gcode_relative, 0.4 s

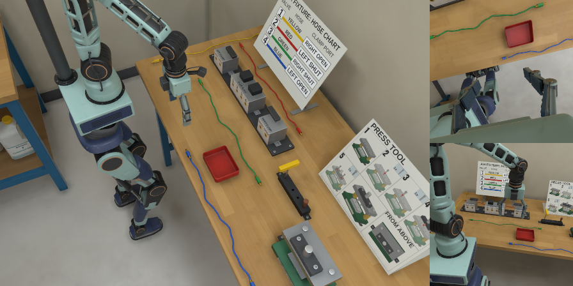R 211 -288 261, 0 0 -100, -6 -100 0, 112. Camera -121 -1124 1319, 29 51 -81, 88 -48 1

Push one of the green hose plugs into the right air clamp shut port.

G91 G1 X53.4 Y-71.5 Z-23.2 A-0.3 B-0.1 C-22.5 S43.3
